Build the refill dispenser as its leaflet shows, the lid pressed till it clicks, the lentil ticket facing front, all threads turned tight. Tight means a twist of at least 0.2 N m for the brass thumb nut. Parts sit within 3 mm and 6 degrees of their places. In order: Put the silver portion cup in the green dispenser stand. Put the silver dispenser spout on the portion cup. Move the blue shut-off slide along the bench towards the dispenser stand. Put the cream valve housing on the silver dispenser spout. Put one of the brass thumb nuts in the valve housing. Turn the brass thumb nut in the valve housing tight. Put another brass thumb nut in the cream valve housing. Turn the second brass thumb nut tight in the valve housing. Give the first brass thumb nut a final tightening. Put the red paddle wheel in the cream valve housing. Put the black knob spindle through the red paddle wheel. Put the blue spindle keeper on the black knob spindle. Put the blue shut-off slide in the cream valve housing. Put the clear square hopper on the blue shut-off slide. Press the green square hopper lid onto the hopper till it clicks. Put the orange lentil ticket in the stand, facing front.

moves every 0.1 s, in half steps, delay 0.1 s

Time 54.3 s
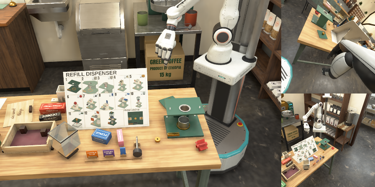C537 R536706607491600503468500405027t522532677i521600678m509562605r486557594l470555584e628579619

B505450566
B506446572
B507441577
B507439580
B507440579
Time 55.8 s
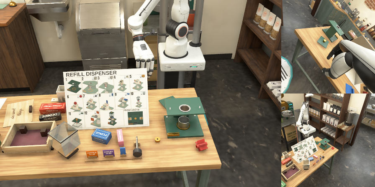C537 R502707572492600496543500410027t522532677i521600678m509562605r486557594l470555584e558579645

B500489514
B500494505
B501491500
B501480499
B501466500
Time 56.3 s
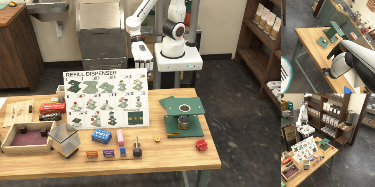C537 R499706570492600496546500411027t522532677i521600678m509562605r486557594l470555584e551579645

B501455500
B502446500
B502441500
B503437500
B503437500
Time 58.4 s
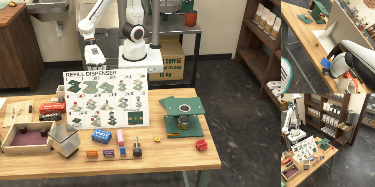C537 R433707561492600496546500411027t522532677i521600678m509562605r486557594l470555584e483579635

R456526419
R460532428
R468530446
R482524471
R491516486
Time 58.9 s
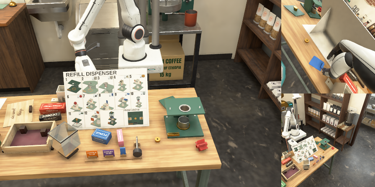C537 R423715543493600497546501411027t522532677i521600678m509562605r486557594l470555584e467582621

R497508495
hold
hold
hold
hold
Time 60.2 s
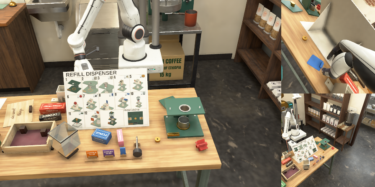C537 R423720543493600496544500410027t522532677i521600678m509562605r486557594l470555584e464583619

R501538502
R501530502
R499520503
R500508500
hold
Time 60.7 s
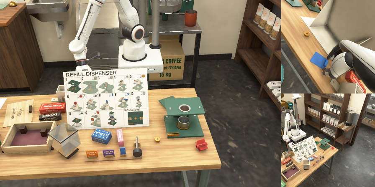C537 R423728543493600497543500410027t522532677i521600678m509562605r486557594l470555584e460585616

hold
R501500502
Rt500503500i500498500
Rt500505500i500496500
Ri500496500
Rt500504500i500495500
Rt500504500i500495500
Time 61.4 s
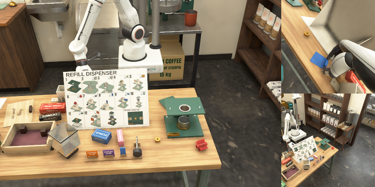C537 R423728543492600497543500410021t522537677i522597678m509562605r486557594l470555584e460585616

Ri500495500
Rt500504500i500495500
Rt499504500i499500500
Rt500506498i501493498r500500499
Rt502518495i503480494m500500496r500501496l500501497
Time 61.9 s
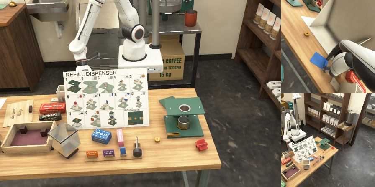C537 R423728543492600497543500410015t521542677i521593678m509562605r486557594l470555584e460585616

Rt503530490i505468489r500500496l501500496
Rt502527491i504473490m500500495r500500496l501501496
Rt503530490i504472490m500500495r500500496l501501496
Rr500500496
Rt503531489i505471489m500500496r500501496l500501497
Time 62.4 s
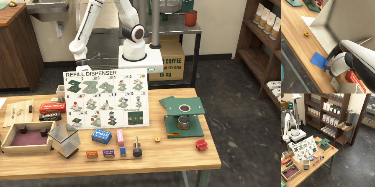C537 R423728543492600497543500410010t521544676i522588677m509562598r486557587l470557579e460585616

Rt503532488i505470488m500500496r500501496l500501497
hold
R503494501i505469488m500500496r499501496l500501497
R508478503
R521460508498498501500m500501497r499502498l500501498
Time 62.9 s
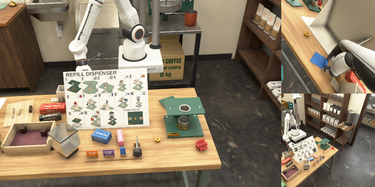C537 R423727543493600497543500410010t521544676i522589677m509562592r486559581l469559574e461584617

R551456518498490501500
R577460528500480500500m500501498r500502499
R591458530502468499500
R596450530502456499500
R587448525501448497500
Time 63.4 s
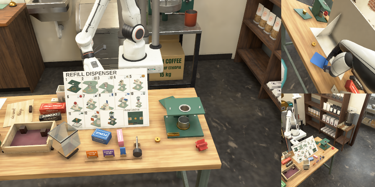C537 R441715549492600495559500419010t521544676i522589677m509564589r486561580l469559573e477579629

R581448522501442497500
R572450517503442496500
R567452515503444496500
R563452512502444495500
R564452510502442495500
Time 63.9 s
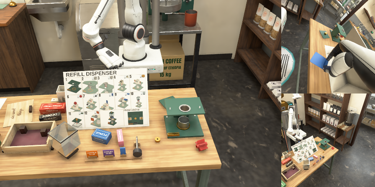C537 R461701554495599491592502460010t521544676i522589677m509564589r486561580l469559573e485579636

R562454509503444496500
R562456509503444496500
R561456507502444495500
R560458505502444495500
R562460504503442496500
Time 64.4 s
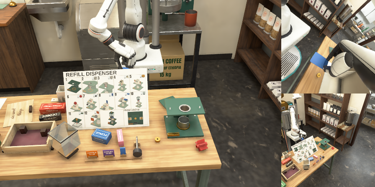C537 R477690556499600491600502506010t521544676i522589677m509564589r486561580l469559573e485579638

R563462503503444496500
R566462500503444496500
R570464498503444496500
R572468499503444496500
R578472497503444496500
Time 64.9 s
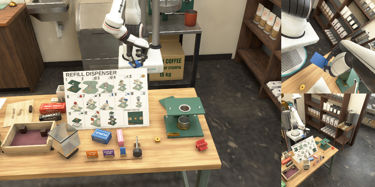C537 R497679557504600493580501560010t521544676i522589677m509564589r486561580l469559573e484579633

R585478493503444496500
R593486492501444497500
R601498490501446497500
R607512488503450496500
R610532484503458496500
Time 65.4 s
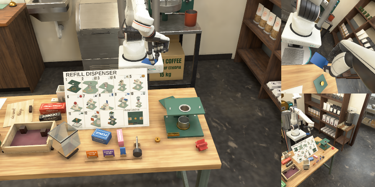C537 R519675556506600496544501590010t521544676i522589677m509564589r486561580l469559573e487580624

R613552482501464497500
R608570480500470496500
R597580481500478496500
R588588481498484496500
R582594482496490497500
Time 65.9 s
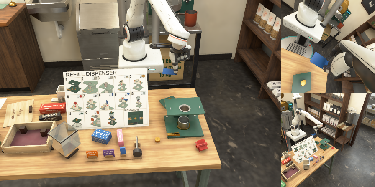C537 R551692551507600501511499599010t521544676i522589677m509564589r486561580l469559573e505589600

R574596483498494496500
R566596485498496496500
R555588485
R543574489496498495500
R529552491
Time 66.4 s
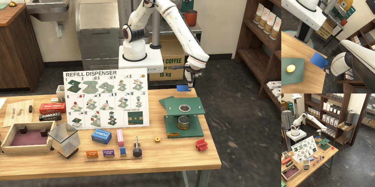C537 R569717547507600501506498600010t521544676i522589677m509564589r486561580l469559573e519603586

R520536495
R510518498
R503508501
R500502500
hold
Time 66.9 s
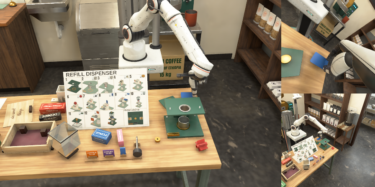C537 R574725546509600500506500600010t521544676i522589677m509564589r486561580l469559573e521606584

R498498501
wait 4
R496498502
R495496503
hold
hold
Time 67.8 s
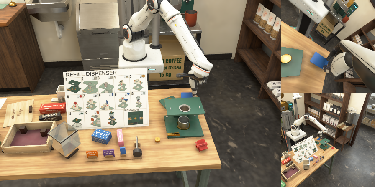C537 R573725545509600500506500600010t521544676i522589677m509564589r486561580l469559573e521605584

hold
R499500503
R499502503
R499506503
R499506503
R497506504
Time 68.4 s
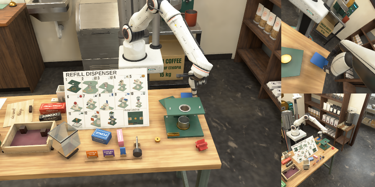C537 R573726546509600500506500600010t521544676i522589677m509564589r486561580l469559573e521606584

R496506502
R498508501
R498508501
R497506504
R497502504
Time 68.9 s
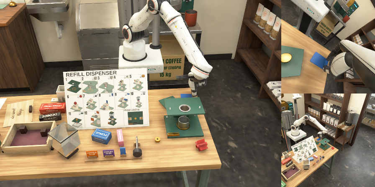C537 R573728546509600500506500600010t521544676i522589677m509564589r486561580l469559573e522607583

R498498501
hold
hold
R497498504
hold
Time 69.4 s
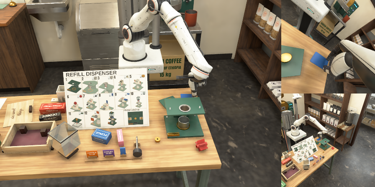C537 R573728546509600500506500600011t521544676i522589677m509564589r486561580l469559573e522607583

hold
Rt501516495i503484495
Rt499500500i500499500
Rt500499500i500501500
Rt500499500i500501500
Rt500499500i500502500
Rt500498500i500502500
Rt501491500i500509500m500499506r500499502l501498503
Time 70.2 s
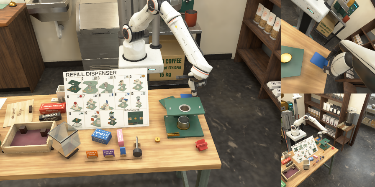C537 R573728546509600500506500600015t521541676i522592678m509564589r486561580l469559573e522607583

Ri500511500r500497509l501496505
Rt500494500i500509500m500499512r500499507l501498507
Ri500501500r500499504l500499504
Rm499500508r500500503l500500502
Rl500500502
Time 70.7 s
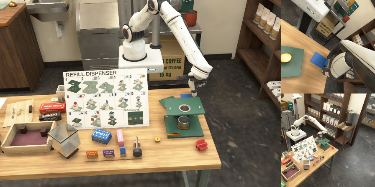C537 R573728546509600500506500600028t521533676i522602678m509562602r486558588l469556580e522607583

Rr500500503l501500502
Rm500500501r500500503l501500502
Rr500500503l501500503
R496484502t500493500i500507500r500499502
R495460503t500487500i500512500l500500502
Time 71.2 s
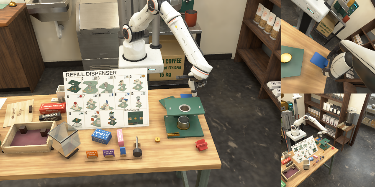C537 R573728546509600500506500600028t521532676i522601678m509561605r486558592l470556583e522607583

R497434504t500483500i499516500r500499501
R501414506t500485500i499514500
R505396506501504502500i500508500
R507384510501508502500
R506378508501512502500
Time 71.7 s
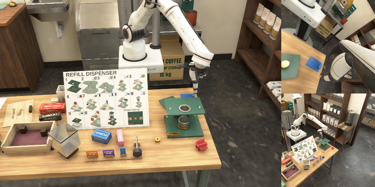C537 R574706547509600499508501600059t521511676i521621678m509562605r486557594l470556585e516597592

R501370502501518502500
R489376492503526501500
R477378484503534501500
R463382473503540501500
R450392464503544501500
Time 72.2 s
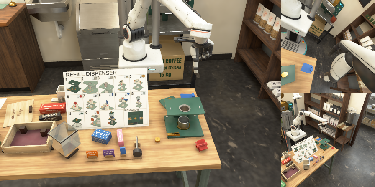C537 R572676545508600497527501596060t521511676i521622678m509562605r486557594l470556585e508590599

R434406454501548502500
R421418449501550502500
R408430446501550502500
R399442446501546502500
R391452447501544502500
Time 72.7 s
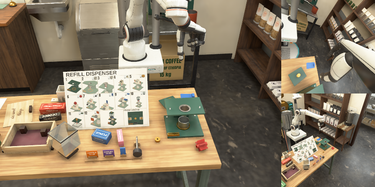C537 R551650531505600495569500572060t521511676i521622678m509562605r486557594l470556585e495585605

R388460453501542502500
R383468458501540502500
R380472461499538503500
R379476468499536503500
R375480474500536504500
